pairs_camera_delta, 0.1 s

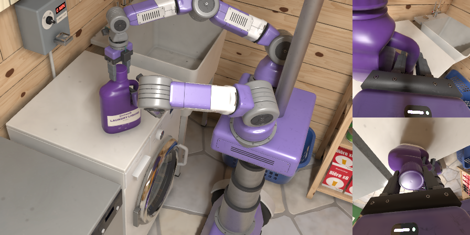R -211 -166 1510, -7 72 69, 65 -49 58, 57. L -165 -110 1620, -45 -31 84, 89 -27 37, 28. Camera 1206, 7 -72 -69

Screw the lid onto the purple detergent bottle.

R: position x=-1 y=+9 z=+8 rotation rx=-0.7 ry=+7.6 rz=+7.3 grip=-10 | L: position x=+1 y=+0 z=+1 rotation rx=+0.0 ry=+0.3 rz=+0.1 grip=-28
